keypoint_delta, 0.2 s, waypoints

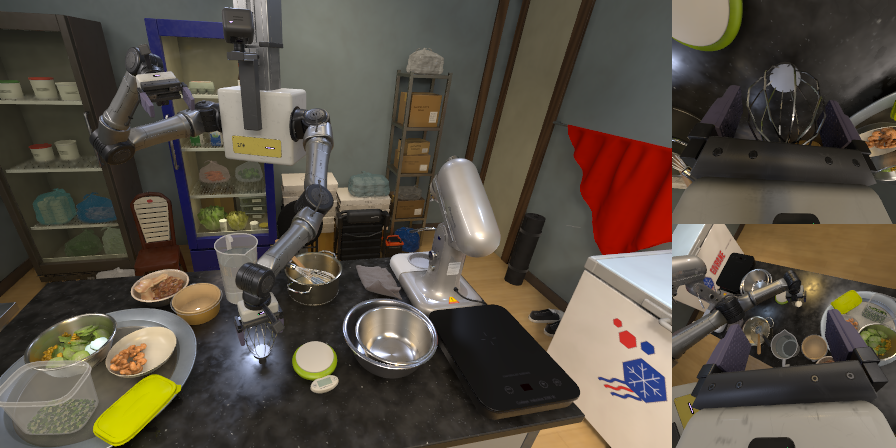R -435 130 920, 60 53 -60, -74 10 -66, 94. L -182 673 662, 0 100 0, -88 0 -48, 94. Base. Camera 1569, 2 45 89, 100 -4 0

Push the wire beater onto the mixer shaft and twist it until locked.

R500500500 L499506500500501500500501500 B500500500
